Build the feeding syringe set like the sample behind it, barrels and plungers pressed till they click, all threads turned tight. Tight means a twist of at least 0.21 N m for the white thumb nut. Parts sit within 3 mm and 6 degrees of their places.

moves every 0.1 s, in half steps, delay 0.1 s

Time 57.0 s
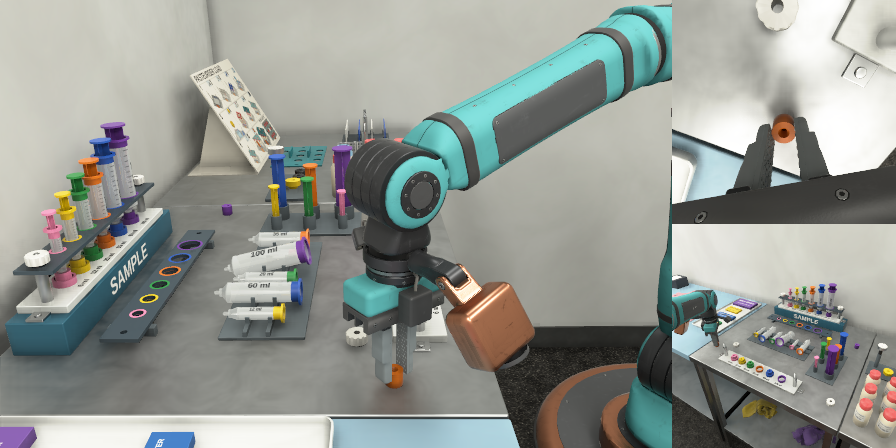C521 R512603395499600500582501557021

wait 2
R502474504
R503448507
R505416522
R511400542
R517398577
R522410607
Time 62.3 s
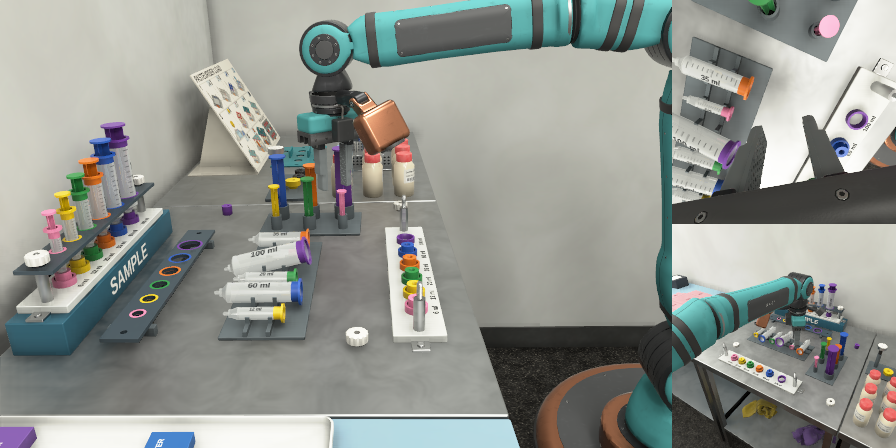C521 R493575497500600499585500552036

R391462604502504501500
R390466603502504501500
R390472603502504501500
R390480603502506501500
R389494605
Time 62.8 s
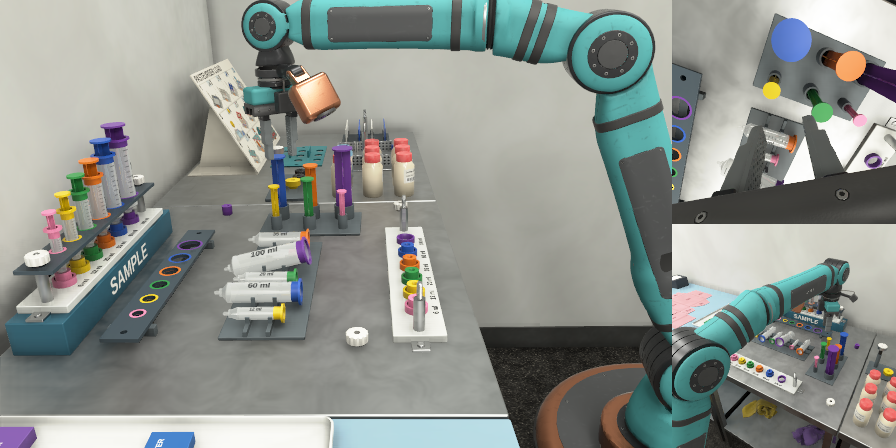C521 R468567520500600499587500550036

R390510603502504501500
R395536599502504501500
R404562591502504501500
R424590570502504501500
R446606551
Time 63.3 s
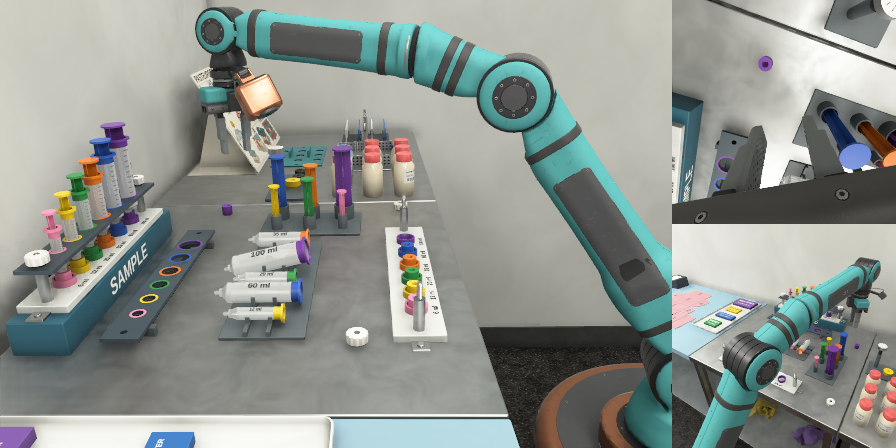C521 R444572543500600499588500547036

R471598527502502501500
R487576513
R498540503
hold
hold
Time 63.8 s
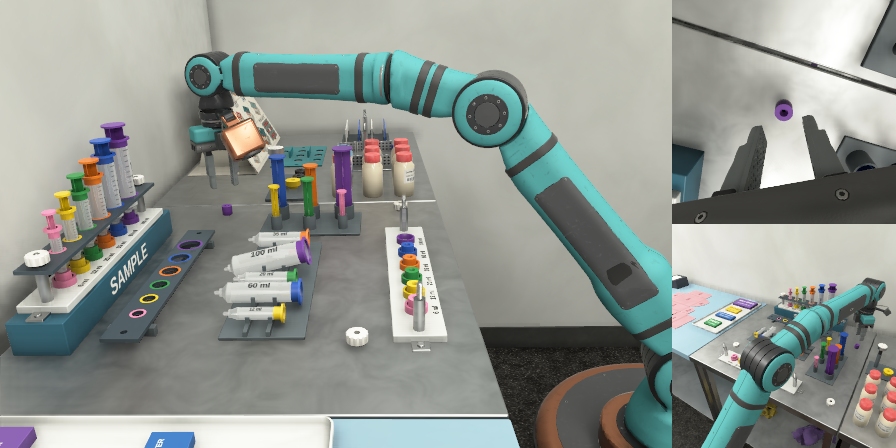C521 R436592550500600500589500545036

R501498498
R501498498
hold
hold
R504494498
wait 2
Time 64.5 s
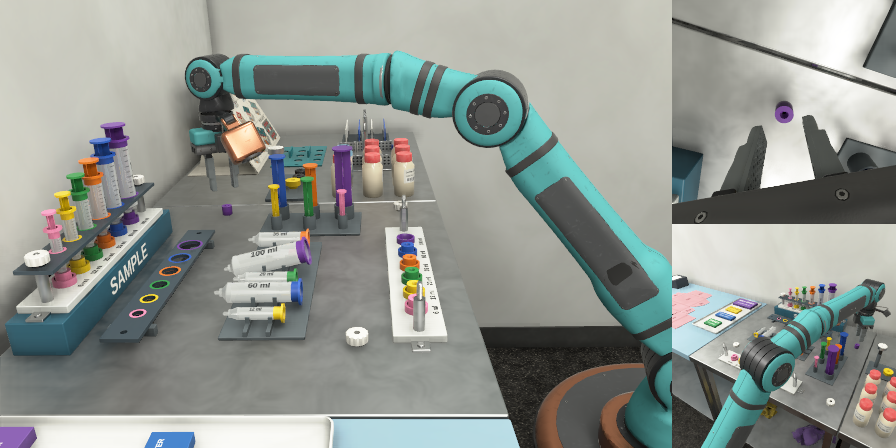C521 R436592550500600500589500545036

R502496497
hold
hold
R503496499
R503506499
R504524498
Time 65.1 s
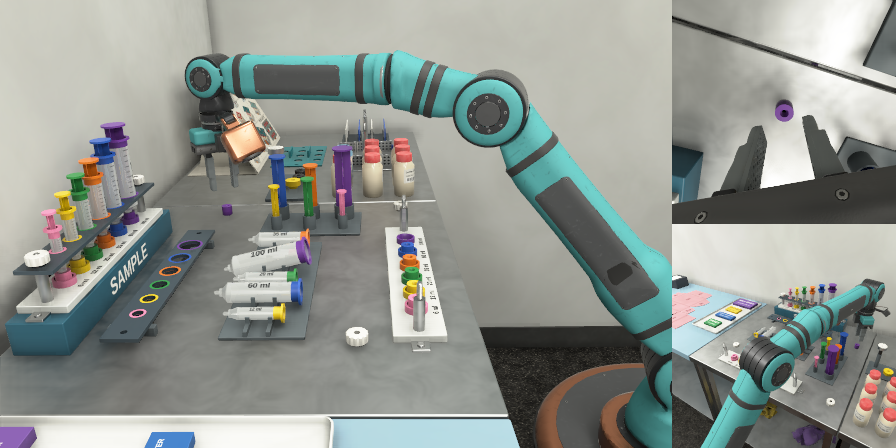C521 R436592550500600500589500545036

R503538495
R503542495
R502538497
R503534499
R503524499
